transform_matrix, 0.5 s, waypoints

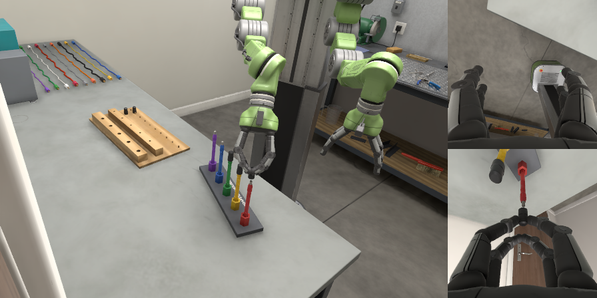R 715 189 210, 53 22 -82, -39 92 0, 8, tips 19 -10 146, 18 14 146, -18 4 146, -18 -7 146. L 452 377 179, 0 0 -100, 0 -100 0, 126, tips 18 74 147, 18 -74 147, -18 -74 147, -18 74 147. Base. Camera 1311 424 670, -74 -39 -54, -51 86 8
right matrix: -0.755 -0.389 0.527 0.715 -0.322 0.921 0.219 0.189 -0.571 -0.004 -0.821 0.210; gripper: 0.008; thumb: 0.019 -0.010 0.146; index: 0.018 0.014 0.146; middle: -0.018 0.004 0.146; ring: -0.018 -0.007 0.146
left matrix: 1.000 0.000 -0.002 0.452 0.000 -1.000 0.000 0.377 -0.002 0.000 -1.000 0.179; gripper: 0.126; thumb: 0.018 0.074 0.147; index: 0.018 -0.074 0.147; middle: -0.018 -0.074 0.147; ring: -0.018 0.074 0.147
base: 0.000 0.000 0.000

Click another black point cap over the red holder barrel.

right matrix: -0.754 -0.385 0.532 0.715 -0.315 0.923 0.222 0.189 -0.577 0.000 -0.817 0.189; gripper: 0.000; thumb: 0.019 0.005 0.138; index: 0.018 -0.008 0.135; middle: -0.018 -0.019 0.133; ring: -0.018 0.016 0.133
left matrix: 1.000 0.000 -0.002 0.452 0.000 -1.000 0.002 0.377 -0.002 -0.002 -1.000 0.179
